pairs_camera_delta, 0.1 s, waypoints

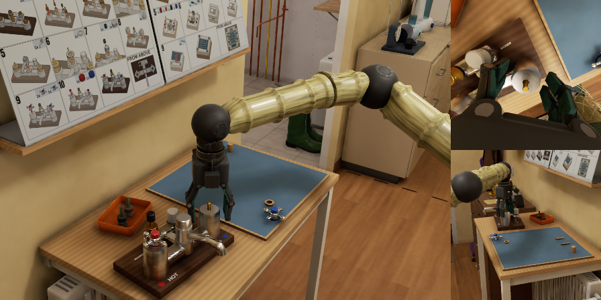R -38 147 1205, -3 89 46, 99 -3 13, 72. Base. Camera 781, 3 -89 -46

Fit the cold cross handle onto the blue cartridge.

position x=+13 y=-45 z=-16 rotation rx=+0.2 ry=+0.0 rz=+0.1 grip=-1 | base forward=+0 left=+0 turn_left=+0.0
